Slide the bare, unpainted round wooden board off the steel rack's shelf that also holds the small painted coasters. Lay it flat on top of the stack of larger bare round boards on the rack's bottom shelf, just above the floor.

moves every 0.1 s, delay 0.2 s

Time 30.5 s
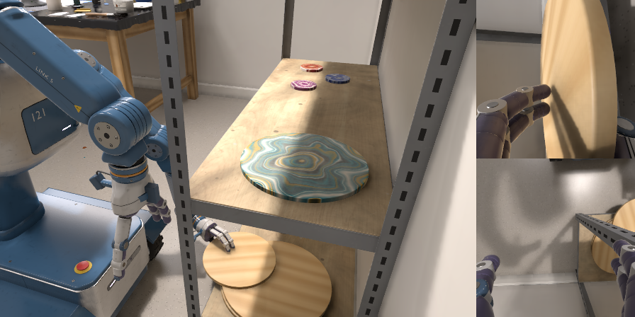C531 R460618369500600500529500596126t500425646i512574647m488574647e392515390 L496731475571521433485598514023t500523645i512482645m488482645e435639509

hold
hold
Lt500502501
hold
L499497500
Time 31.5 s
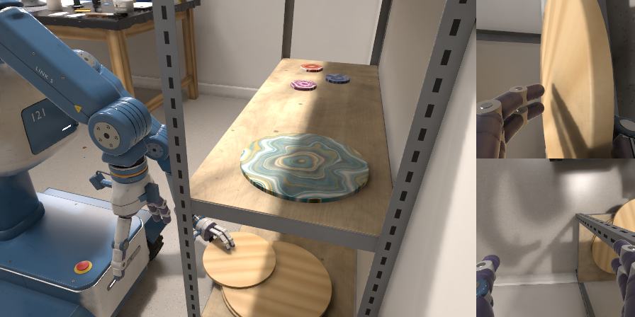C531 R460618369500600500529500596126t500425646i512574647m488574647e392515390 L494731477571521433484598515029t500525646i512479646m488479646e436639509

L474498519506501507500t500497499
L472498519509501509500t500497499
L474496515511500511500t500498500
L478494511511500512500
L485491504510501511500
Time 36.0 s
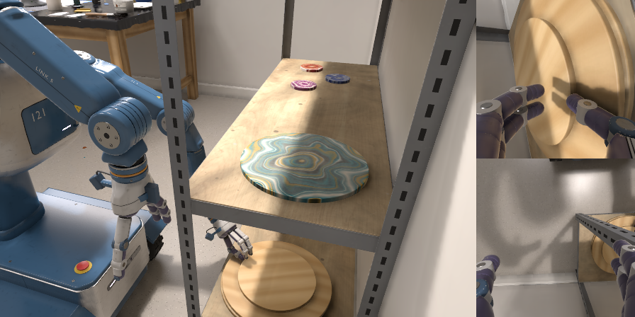C531 R460618369500600500529500596126t500425646i512574647m488574647e392515390 L509725463559558444458582540025t500522646i512479646m488479646e453612498

L482490512t500512500i500488500m500488500
L472485519t500520500i500480500m500480500
L465483525
L461482527
L462484526m500495500
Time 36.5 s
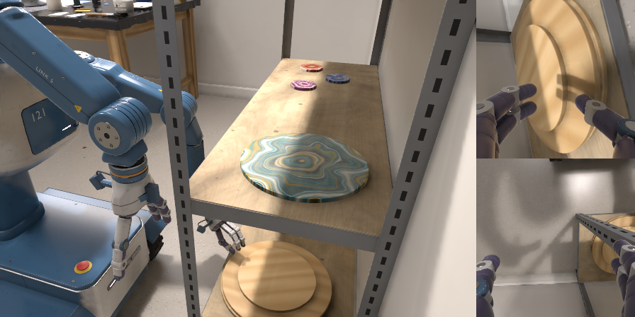C531 R460618369500600500529500596126t500425646i512574647m488574647e392515390 L498719471560558444458582540057t500538646i512464647m488464646e457604502

L466485524
L474488518
L483493512
L491496507
hold
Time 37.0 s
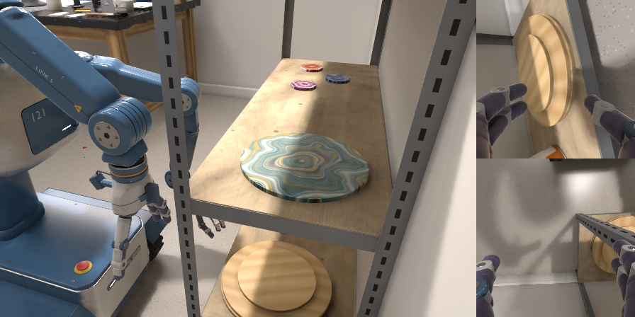C531 R460618369500600500529500596126t500425646i512574647m488574647e392515390 L483713481559558444458582540065t500542646i512460646m488459646e459599511

hold
L499499500
hold
hold
hold
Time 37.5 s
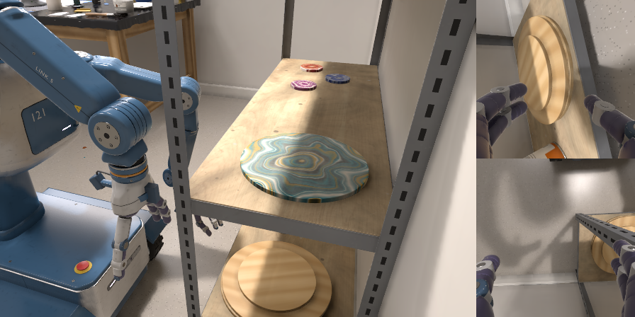C531 R460618369500600500529500596126t500425646i512574647m488574647e392515390 L482712482559558444458582540065t500542646i512460646m488459646e459598513

hold
hold
hold
hold
hold
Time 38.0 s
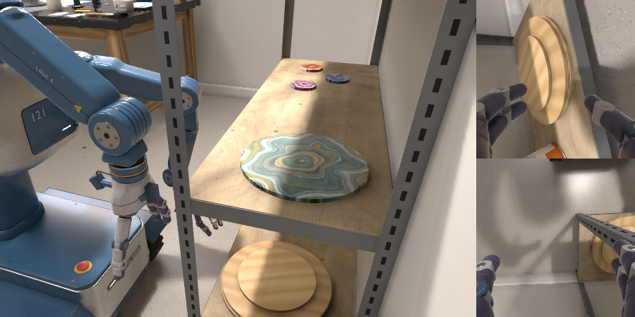C531 R460618369500600500529500596126t500425646i512574647m488574647e392515390 L482712482559558444458582540065t500542646i512460646m488459646e459598513

hold
hold
hold
hold
hold
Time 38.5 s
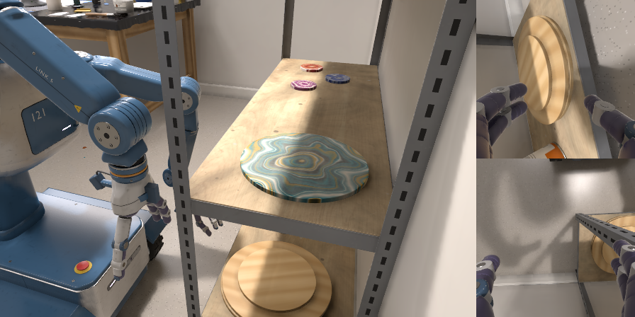C531 R460618369500600500529500596126t500425646i512574647m488574647e392515390 L482712482559558444458582540065t500542646i512460646m488459646e459598513

hold
hold
hold
hold
hold
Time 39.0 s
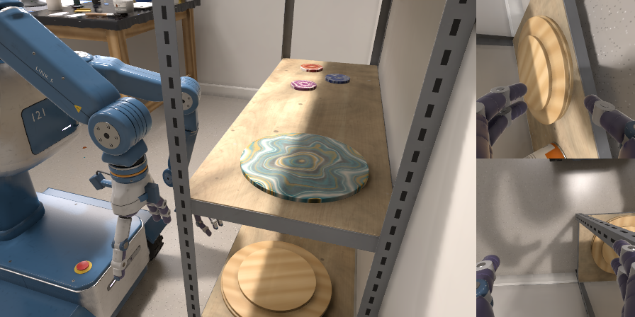C531 R460618369500600500529500596126t500425646i512574647m488574647e392515390 L482712482559558444458582540065t500542646i512460646m488459646e459598513

done
